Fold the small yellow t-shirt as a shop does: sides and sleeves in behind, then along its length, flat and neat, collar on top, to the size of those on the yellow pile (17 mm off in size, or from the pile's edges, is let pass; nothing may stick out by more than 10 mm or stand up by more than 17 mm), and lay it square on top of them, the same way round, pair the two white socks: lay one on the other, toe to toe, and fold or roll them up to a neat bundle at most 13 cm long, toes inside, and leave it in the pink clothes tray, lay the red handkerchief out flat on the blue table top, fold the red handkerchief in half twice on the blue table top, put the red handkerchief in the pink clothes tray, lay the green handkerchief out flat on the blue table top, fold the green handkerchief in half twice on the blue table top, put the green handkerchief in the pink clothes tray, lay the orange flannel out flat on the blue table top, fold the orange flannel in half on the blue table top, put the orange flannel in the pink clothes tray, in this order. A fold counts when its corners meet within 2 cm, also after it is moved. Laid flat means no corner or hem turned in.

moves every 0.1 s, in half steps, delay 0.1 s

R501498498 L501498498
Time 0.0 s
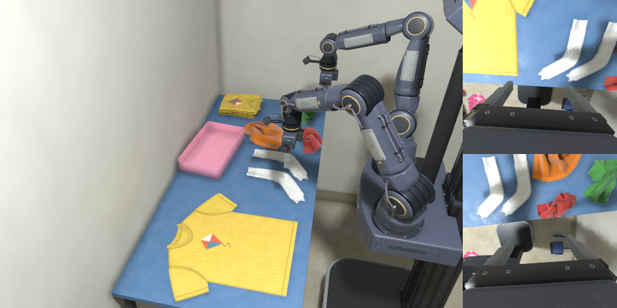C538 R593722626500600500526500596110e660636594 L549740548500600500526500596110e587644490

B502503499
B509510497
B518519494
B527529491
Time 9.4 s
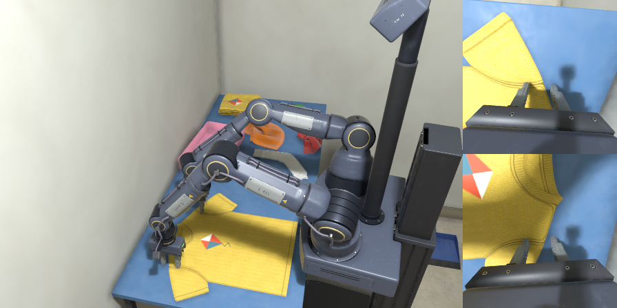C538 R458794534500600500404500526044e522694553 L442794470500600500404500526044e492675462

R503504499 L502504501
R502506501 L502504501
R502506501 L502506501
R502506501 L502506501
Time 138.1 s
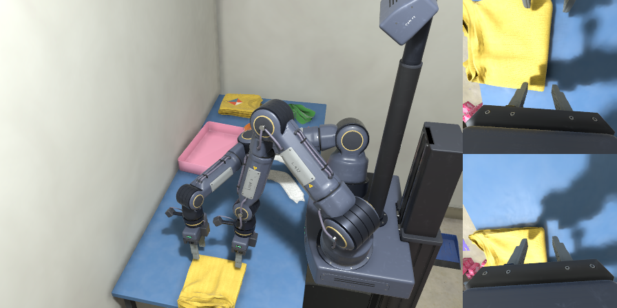C538 R467786475506599488527510596051e515721541 L501786466490599492527510596049e524651472

R504526501 L503526499
R502524501 L502524501
R503518499 L502518501
R502514501 L502512501
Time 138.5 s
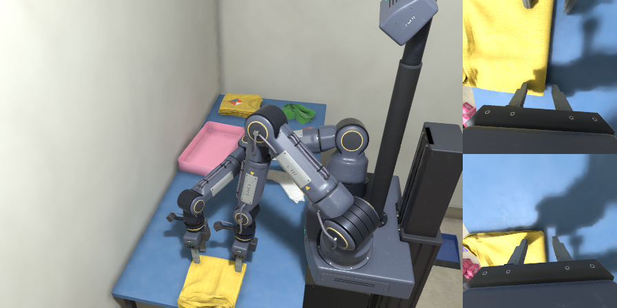C538 R467791475506599488527510596051e516724540 L501791466490599492527510596049e521656474

R502506501 L502506501
hold
hold
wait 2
R502502501 L503500499
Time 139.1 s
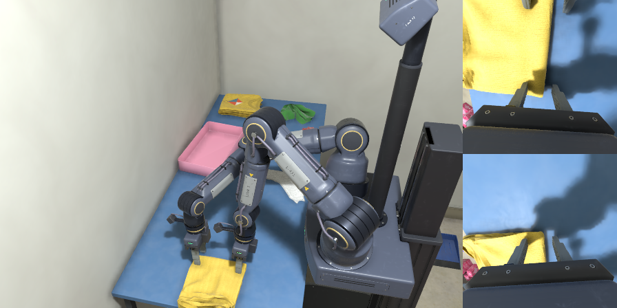C538 R467792476506599488527510596051e516724540 L501792466490599493527510596049e521657474

R503504499 L501502498
R503506499 L501504498
R503504499 L500504500
R502504501 L502504501
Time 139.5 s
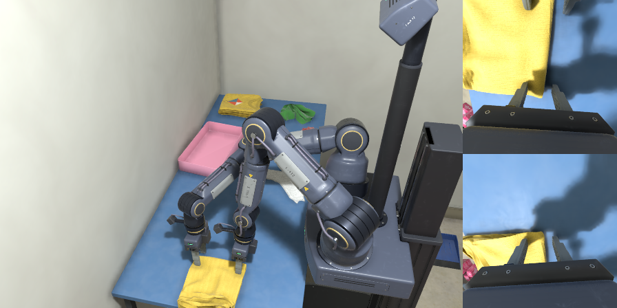C538 R467793475506599488527510596051e516725540 L501793466490599493527510596049e520658474

R502504501 L503504499
R503506499 L503504499
R503506499 L500504500
R503506499 L500504500
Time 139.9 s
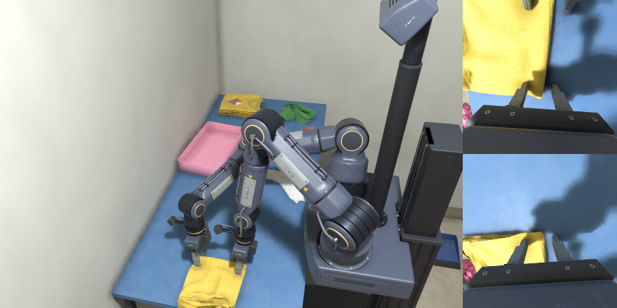C538 R467795475505599488527510596051e516725540 L501794466490599492527510596049e519659475

hold
L502502501
R502504501
hold
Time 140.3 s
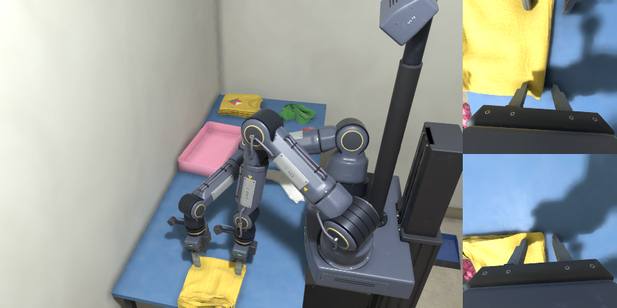C538 R467795475505599488527510596051e516725540 L501794466490599492527510596049e519659475

L501502498
R504504499
hold
L502502501
hold
R503504499502500501496 L501502498500500500497
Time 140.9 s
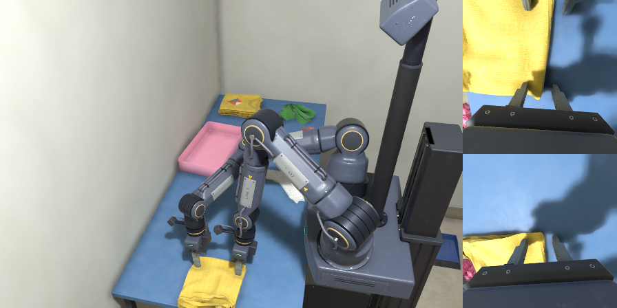C538 R467795475505599488527511596051e516725540 L501795466490599492527510596049e519659475

hold
R503504499501500498493 L501502498502500501494
R501504496 L501502496
R503504499503500499496 L501502498502500501497
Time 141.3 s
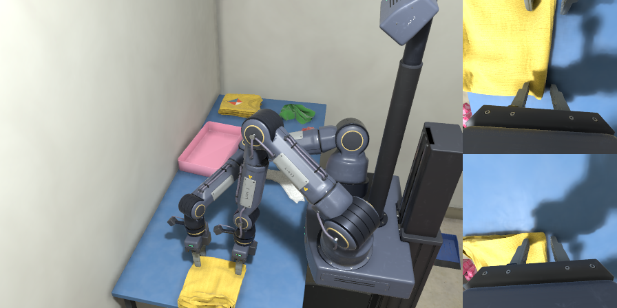C538 R467795475505599487527511596043e516725539 L501795466490599492527510596043e519659475

R503504499 L501504498
R503506499502500501497 L501504498500500500497
L501502496
R503504499503500499497 L501502498502500501496
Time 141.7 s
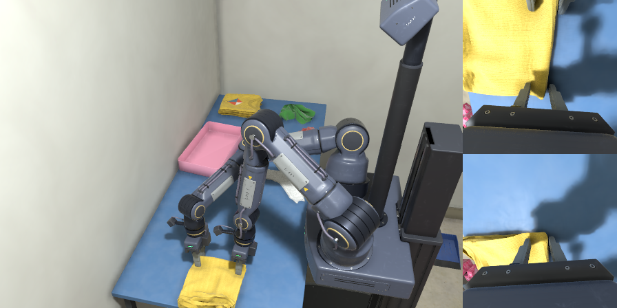C538 R467795474505599488527511596037e516725539 L501794465489599492527511596037e519659475

R501504496 L501502496
R501506496500500500496 L501504498503500499497
R503504499500500500500 L501504498
R503504499503500499497 L501502498500500500497
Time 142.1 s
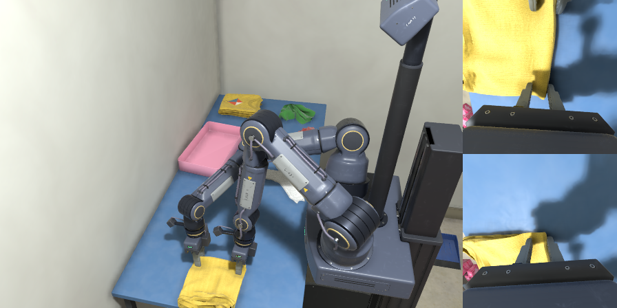C538 R467795474505599487527511596031e516725538 L501794465490599492527510596031e518659473

hold
R503506499500500500496 L501504496500500500496
R503506497500500500500
R503504497502500501496 L501502498502500501497
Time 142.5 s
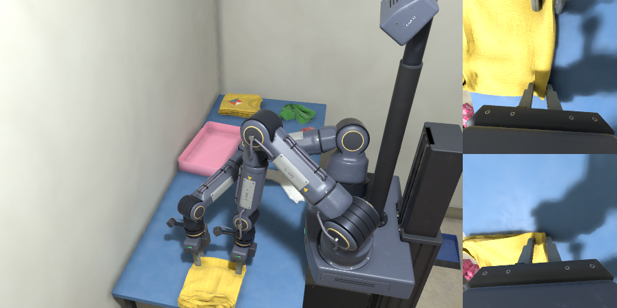C538 R466795473505599488527511596024e516725538 L501794464489599492527511596024e518659474

L501502496
R501506498501500498496 L501504496501500498496
R501506496 L501504496
R501504496500500500496 L501504496500500500496
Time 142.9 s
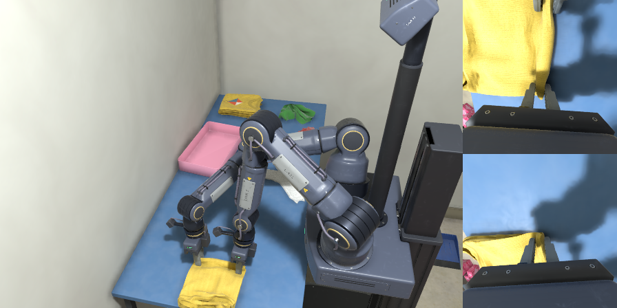C538 R466795473505599488527510596019e515725537 L500794464490599492527510596018e518659473

hold
R503504497500500500492 L501504496502500501492
R502504494500500500492 L500502494502500501492
R501506492 L500504494500500500495
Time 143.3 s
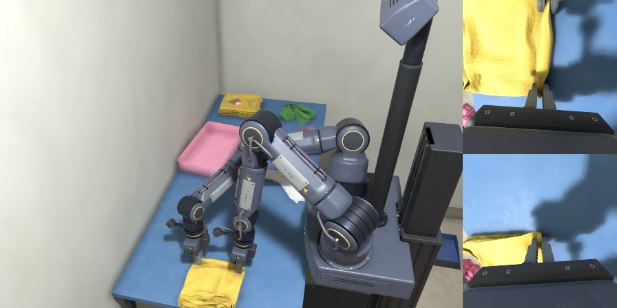C538 R466795472505599488527510596008e515724536 L500794463489599493527510596009e517659472

L502504494
R501504496
R503504499
hold
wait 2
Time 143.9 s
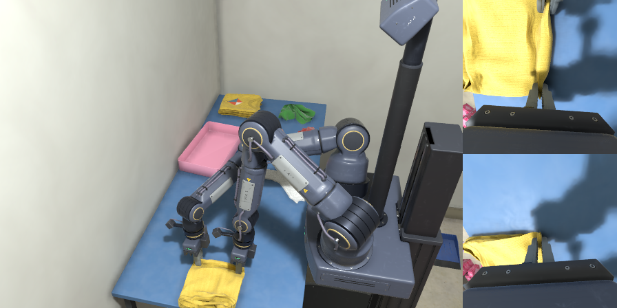C538 R466795472505599488527510596008e515724536 L500794462489599492527510596007e517659472

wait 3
R502494501 L503494499
R503482503 L504484501
R504468506502498501500 L505468504501498498500
R504454508 L504456508
R506444508 L505448510
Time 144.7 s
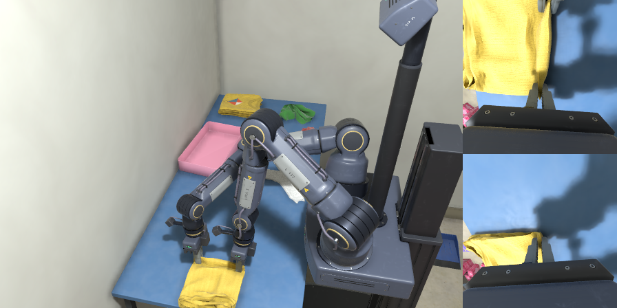C538 R466790472505599489526510596008e515721538 L500789463490599493526510596007e521653470

R505440510e496474513 L505442510
R505438510503500499500e499474510 L505440510
R504438508e497472503 L503440509503500499500
R504436508503500499500 L503438509
